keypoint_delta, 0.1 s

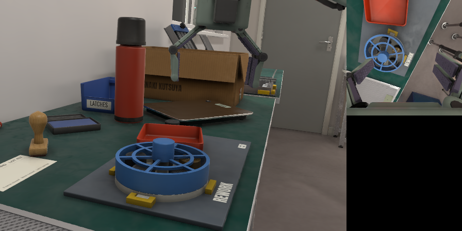R 73 71 571, -2 100 3, 100 2 4, 120. Camera 247, 1 23 97, 100 -6 0

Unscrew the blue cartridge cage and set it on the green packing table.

R481501493498500521505500474
